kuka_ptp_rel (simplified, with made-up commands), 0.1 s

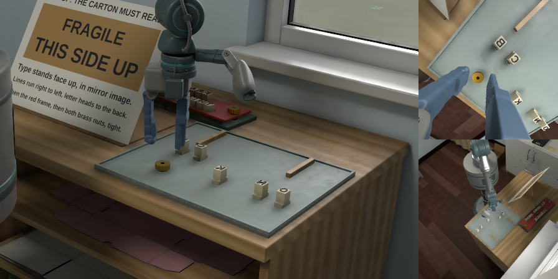R joints 15 47 121 0 11 118, 461 -117 66, 1 0 -100, 73 -68 1, 38. Torso joints 349. Base. Camera -241 -1151 576, 56 74 -37, 81 -58 6

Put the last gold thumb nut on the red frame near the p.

PTP_REL {A1 0.25, A2 0.56, A3 0.17, A4 -0.07, A5 -0.73, A6 -0.17}
